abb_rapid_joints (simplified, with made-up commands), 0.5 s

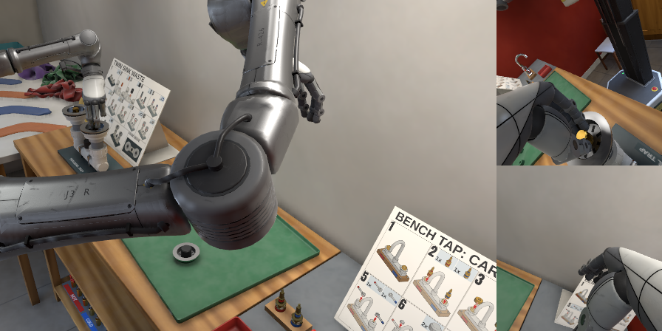R joints 89 55 -49 89 -110 94 -131, 667 -140 490, 0 0 -100, 100 0 0, 104, tips 9 -10 133, 25 112 135, 7 113 135, -11 113 131. L joints 8 77 3 88 115 -102 -92, 436 590 193, 1 -1 -100, 15 99 -1, 11, tips 16 -36 135, 25 -63 135, 7 -63 135, -12 -46 60. Torso joints 846. Base. Camera 239 -785 843, 42 75 -51, 88 -46 5
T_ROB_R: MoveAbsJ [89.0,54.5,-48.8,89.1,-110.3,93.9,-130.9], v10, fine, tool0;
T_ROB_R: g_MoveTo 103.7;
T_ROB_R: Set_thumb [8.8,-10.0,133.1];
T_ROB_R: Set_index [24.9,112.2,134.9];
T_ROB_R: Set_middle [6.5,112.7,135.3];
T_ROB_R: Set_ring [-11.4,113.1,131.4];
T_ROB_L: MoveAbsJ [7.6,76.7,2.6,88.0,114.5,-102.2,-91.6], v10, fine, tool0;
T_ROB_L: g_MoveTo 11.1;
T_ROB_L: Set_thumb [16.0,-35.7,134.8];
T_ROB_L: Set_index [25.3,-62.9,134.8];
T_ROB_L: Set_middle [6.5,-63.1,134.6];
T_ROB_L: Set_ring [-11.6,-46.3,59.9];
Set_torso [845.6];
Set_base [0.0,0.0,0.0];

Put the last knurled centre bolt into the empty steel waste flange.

T_ROB_R: MoveAbsJ [89.1,54.5,-48.8,89.1,-110.4,94.0,-130.8], v10, fine, tool0;
T_ROB_L: MoveAbsJ [7.0,78.2,1.4,88.6,115.4,-99.0,-89.0], v20, fine, tool0;
T_ROB_L: g_MoveTo 13.3;
T_ROB_L: Set_thumb [16.0,-34.6,134.8];
T_ROB_L: Set_index [25.4,-63.9,134.8];
T_ROB_L: Set_middle [6.5,-64.2,134.6];
T_ROB_L: Set_ring [-11.1,-46.1,60.3];
Set_base [-0.1,0.0,0.0];
